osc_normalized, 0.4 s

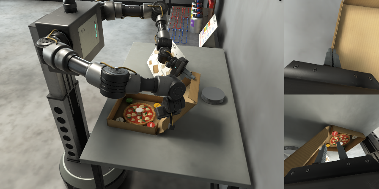R 586 -217 215, -25 44 -86, -85 -53 -3, 32. L 695 40 295, 85 -41 -34, -37 0 -93, 2. Base. Camera 698 -1052 1022, -20 76 -62, 97 25 0

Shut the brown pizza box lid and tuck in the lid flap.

[0.033, 0.039, 0.065, 0.086, 0.153, -0.110, 0.41, -0.455, -0.002, 0.244, -0.005, 0.224, 0.002, 1.00, 0.000, 0.000, 0.000]
